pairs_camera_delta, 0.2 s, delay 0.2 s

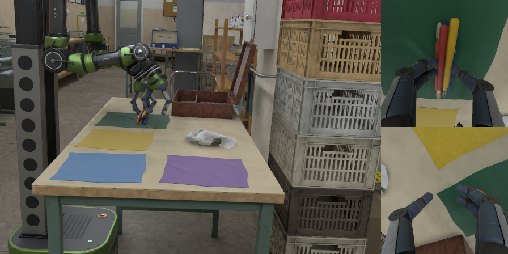R -139 -68 1682, -5 97 25, -92 -14 37, 45, tips 0 -32 145, 12 30 147, -12 30 147. L -211 -72 1847, -5 97 24, 100 5 -1, 23, tips 0 20 145, 12 -20 146, -12 -20 147. Base. Camera 1286, 5 -97 -25

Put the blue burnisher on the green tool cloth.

R: grip=+1 thumb thumb_x=+0 thumb_y=+1 thumb_z=+0 index index_x=+0 index_y=+0 index_z=+0 middle middle_x=+0 middle_y=+0 middle_z=+0 | L: position x=+0 y=+6 z=+1 grip=-15 thumb thumb_x=+0 thumb_y=-9 thumb_z=-3 index index_x=+0 index_y=+7 index_z=-2 middle middle_x=+0 middle_y=+8 middle_z=-2 | base forward=+0 left=+0 turn_left=+0.0
